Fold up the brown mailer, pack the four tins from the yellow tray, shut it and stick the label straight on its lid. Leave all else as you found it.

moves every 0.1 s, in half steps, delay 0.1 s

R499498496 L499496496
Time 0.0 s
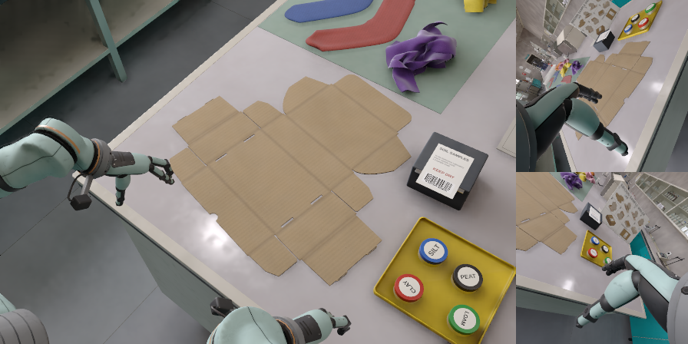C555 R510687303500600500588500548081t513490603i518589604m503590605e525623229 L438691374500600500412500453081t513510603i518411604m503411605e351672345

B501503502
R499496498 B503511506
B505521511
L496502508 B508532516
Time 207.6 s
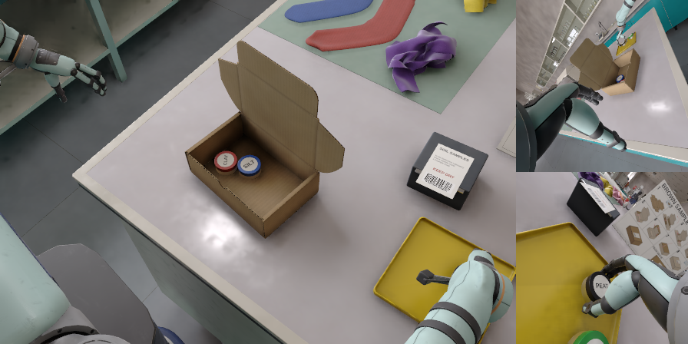C555 R586726342502600503558496581054t513506605i518573606m503571605e521662275 L400683429521598500402521501078t513506605i517415605m504416605e310612402

Rt500504500i500496500m500495500
Rt500499500i500496500m500501500
Ri500496500m500501500
Rt500504500i500499500m500498500
Rt500513499i500495499m500495499
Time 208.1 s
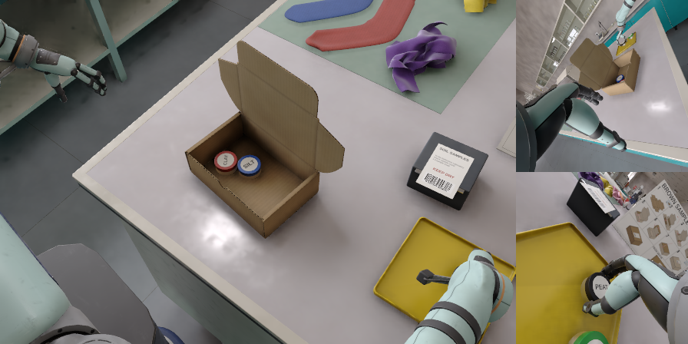C555 R586726342502600503558496581050t513506605i518568606m503569605e521662275 L400683429520598500402520501078t513506605i517415605m504416605e310612402

Rt501520498i500491499m500493499
Rt501520497i499489498m500493498
R499494499t501521497i499487498m501491498
R499484499e504488501
R497470500
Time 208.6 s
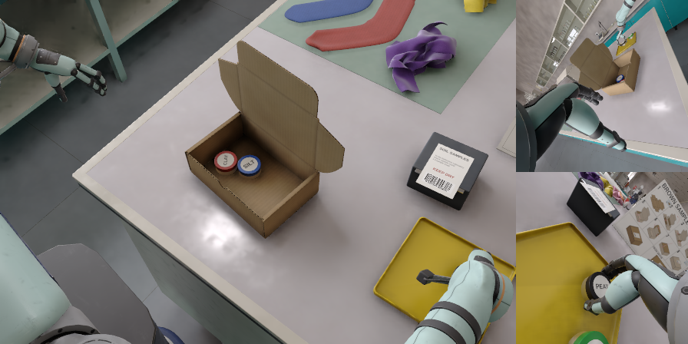C555 R586726342502600503558496581046t513510605i518568605m503567605e521662275 L400683429520598500402520501078t513506605i517415605m504416605e310612402

R497442500
R499424499
R497446497
hold
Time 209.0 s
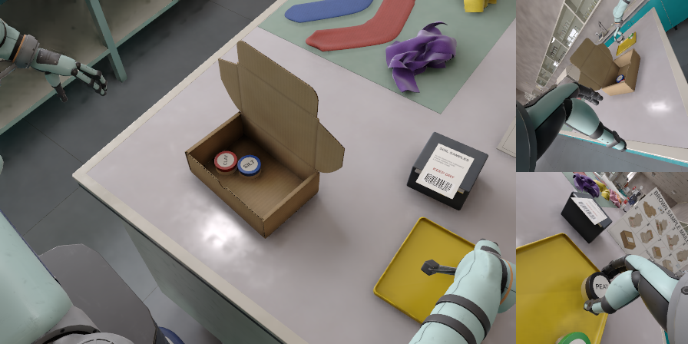C555 R586716342503600503558496581046t513510605i518567605m503567605e521655272 L401683429520598500402520501078t513506605i517415605m504416605e310613402

hold
hold
hold
hold
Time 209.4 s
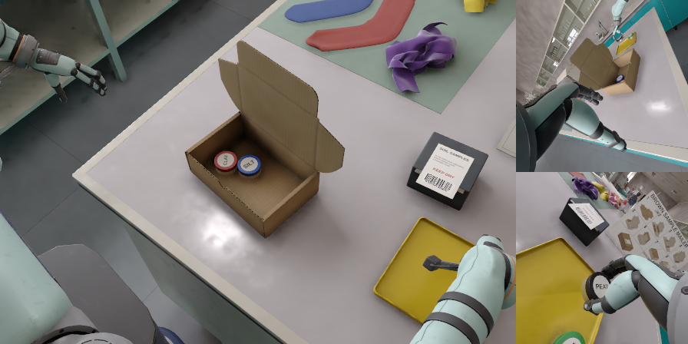C555 R586713342502600503558496581046t513510605i518567605m503567605e521654272 L401683429520598500402520501078t513506605i517415605m504416605e310613402

R496496499
hold
R497496500
hold
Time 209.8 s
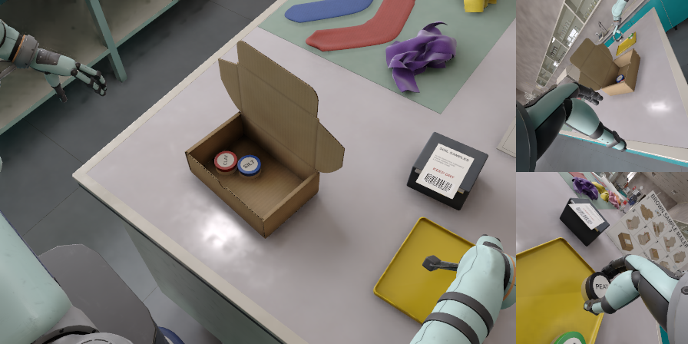C555 R586713343502600503558496581046t513510605i518567605m503567605e521654272 L400683429521598500402521501078t513506605i517415605m504416605e310613402

hold
R465472520
R431450539
R415448538500496500500
R409458530500492500500
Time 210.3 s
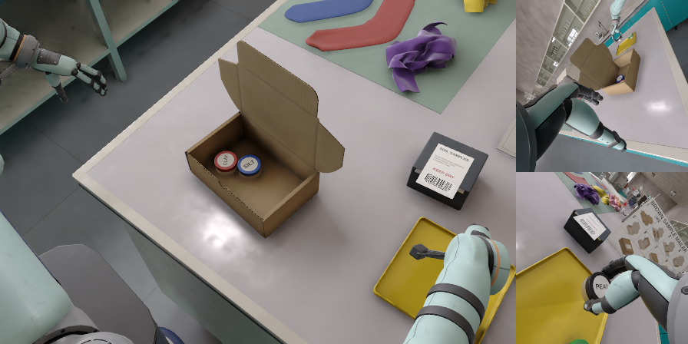C555 R579708347503600503558496581046t513510605i518567605m503567605e521649270 L401683429520598500402520501078t513506605i517415605m504416605e310613402

R403468522500490500500e494464478
R399478515500488503500
R397484508500486503500
R394488505501484501500t502521497m500492499
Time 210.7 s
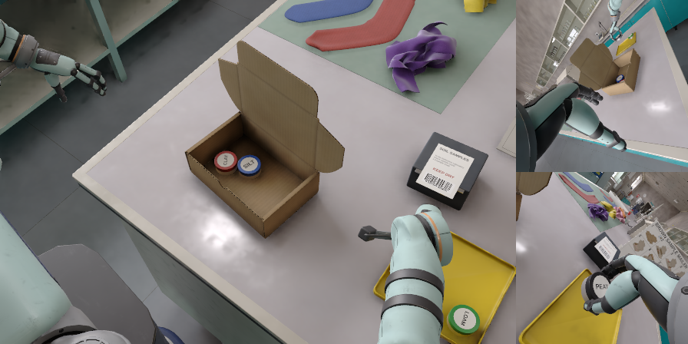C555 R558702352503600503552496585046t513510605i518567605m503567605e520641264 L400683429521598500402521501078t513506605i517415605m504416605e310613402

R393492509501484501500
R397494516501488501500
R403496530
R409500544499498501500
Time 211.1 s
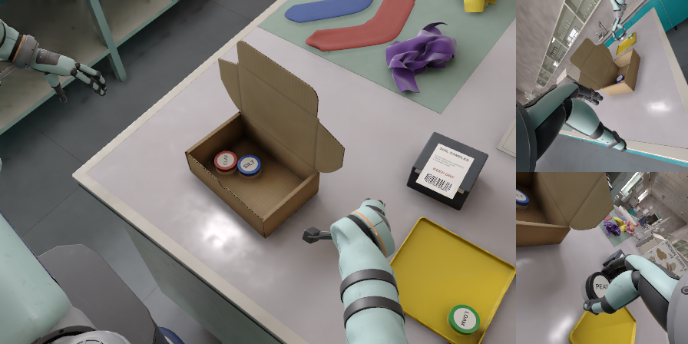C555 R535700355503600505543494590045t513510605i518568605m503567605e519639260 L400683429520598500402520501078t513506605i517415605m504416605e310613402

R416502558499504501500
R421502566499508501500e513510583
R425504572499510501500
R425504575500512500500
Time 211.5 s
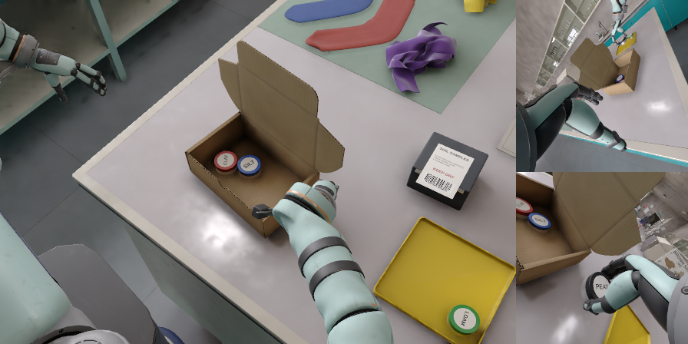C555 R516701367503600503545496589045t513510605i518568605m503567605e521641274 L400683429520598500402520501078t513506605i517415605m504416605e310613402

R427504575501512501500
R427506575501512501500
R430510569500512500500
R436518563500510500500
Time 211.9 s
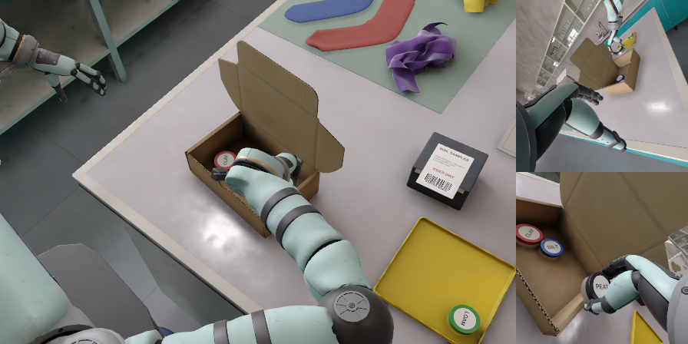C555 R500703384502600503554497584045t513510605i518568605m503567605e520645297 L400683429520598500402520501078t513506605i517415605m504416605e310613402

R448534550500508500500e470522579
R462550535501506499500
R479572519
R493586504
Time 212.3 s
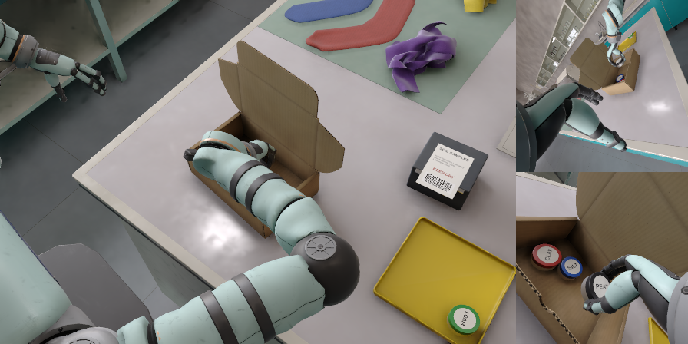C555 R488711396503600502559497581045t513510605i518568605m503567605e513650315 L400683430521598500402521501078t513506605i517415605m504416605e310613402

R500566497501500501500
R501534496
R500516494
R498506496
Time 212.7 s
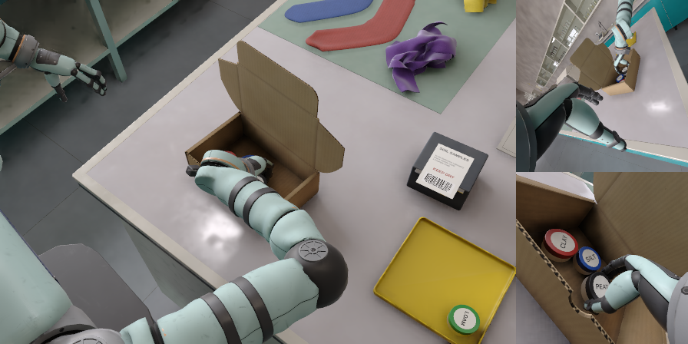C555 R487726398502600502560497580045t513510605i518568605m503567605e511660317 L400683429520598500402520501078t513506605i517415605m504416605e310613402

hold
hold
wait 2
R503498497
R504500496
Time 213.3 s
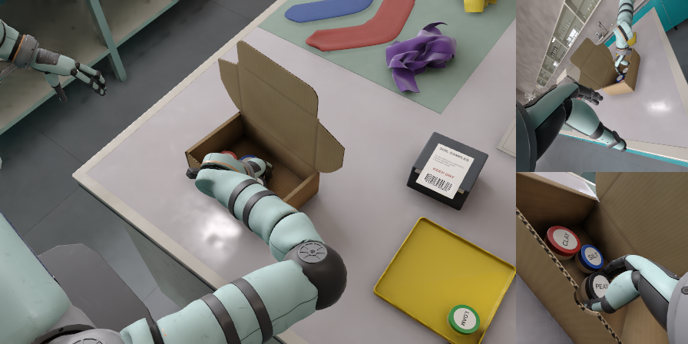C555 R487727397502600503559497580045t513510605i518568605m503567605e511661317 L400683430521598500402521501078t513506605i517415605m504416605e310613402

hold
Rt500521496
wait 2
Rt500510499i500494499m500496499
R500498497t500500501i500499500m500499500
Rt500499500i500501500m500501500
Rt500499500i500502500m500502500
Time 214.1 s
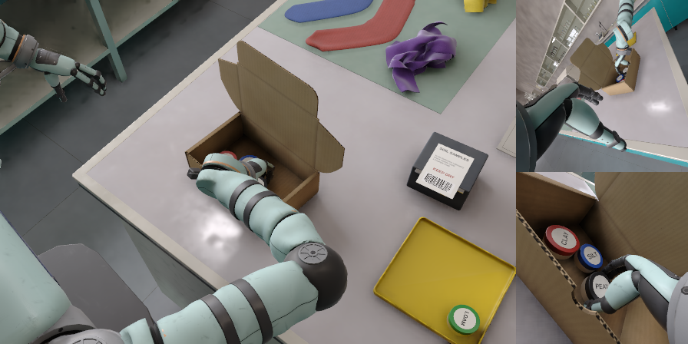C555 R487727397502600503559497580048t514508605i518568605m503567605e511661317 L400683430521598500402521501078t513506605i517415605m504416605e310613402

Rt500499500i500502500m500503500
Rt500498500i500503500m500503500
Rt500493500i500508500m500509500
hold
Rt499496500
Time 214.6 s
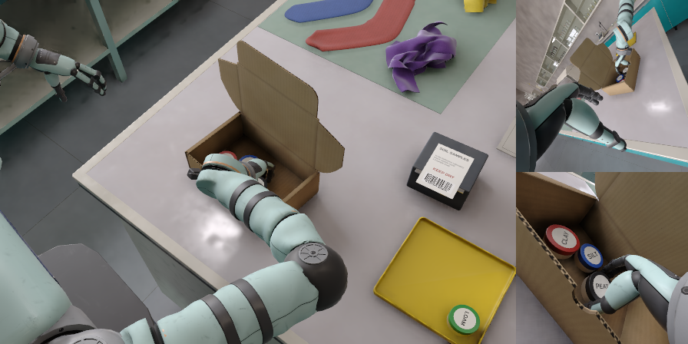C555 R487727397502600503559497580060t514503605i518575605m503575606e511661317 L400683430521598500402521501078t513506605i517415605m504416605e310613402

Rm501502500
R500496497
hold
R500494497
R500490497
R500464497
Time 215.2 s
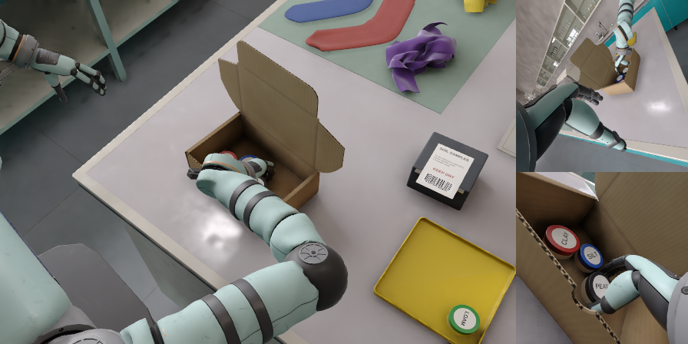C555 R487727397502600503559497580065t513500605i518578605m504578606e511661317 L400683430521598500402521501078t513506605i517415605m504416605e310613402

R500422497e507446498
R507404490
R520416475499498499500
R535436459500494500500
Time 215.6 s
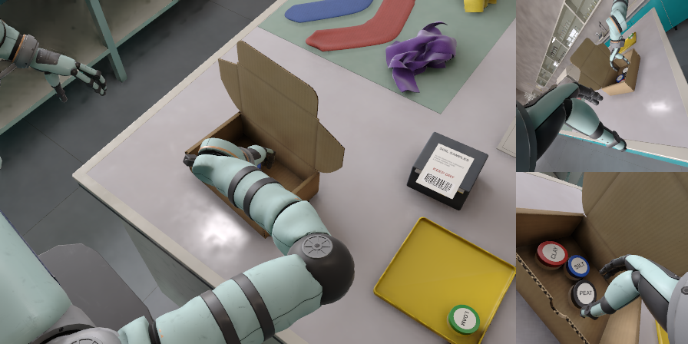C555 R488713397502600503559496580065t513500605i518578605m504578606e513652315 L400683430521598500402521501078t513506605i517415605m504416605e310613402

R551454446500492500500
R563472433500490500500
R570484423500488500500
R574490418500488500500
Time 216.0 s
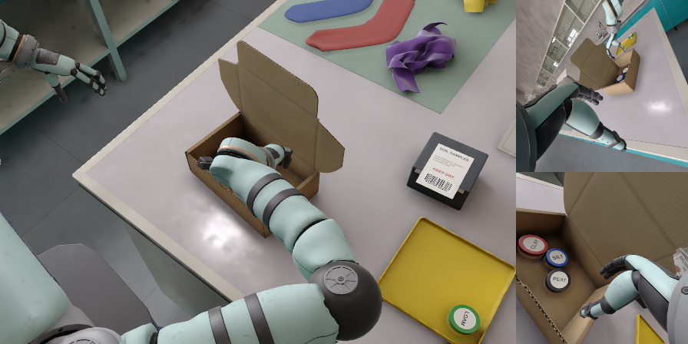C555 R499703386503600503554496584065t513500605i518578605m504578606e519645299 L400683430521598500402521501078t513506605i517415605m504416605e310613402

R574492418500488500500
R574492418500488500500e498478397
R575492420500488500500
R577492421500486500500
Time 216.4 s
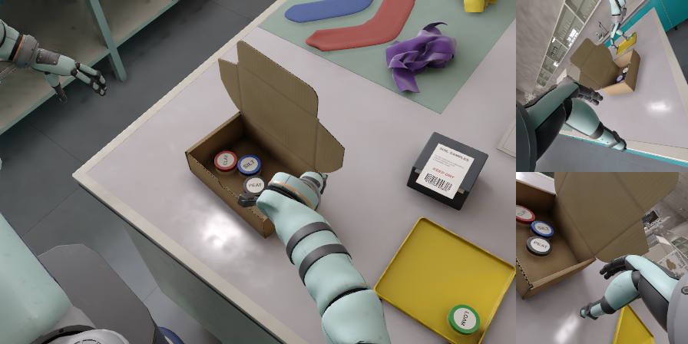C555 R515701368503600504546495589065t513500605i518578605m504578606e521642275 L400683429521598500402521501078t513506605i517415605m504416605e310613402

R580494424500484500500
R584496428500484500500
R586500432500482500500
R587502436499482499500
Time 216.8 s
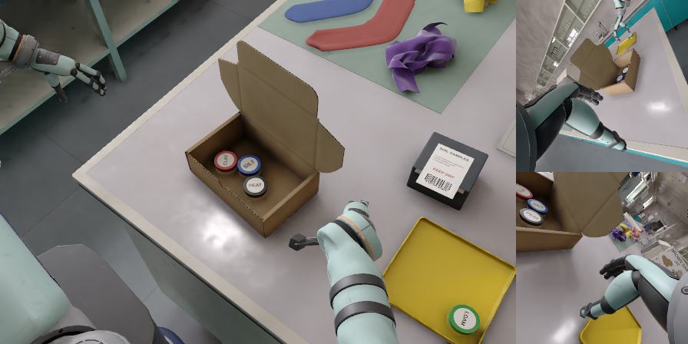C555 R533700351502600505535495593065t513500605i518578605m504578606e517638257 L400683429521598500402521501078t513506605i517415605m504416605e310613402

R590502439499480499500
R589504441497478500500
R587510442499480499500
R586520443499480499500
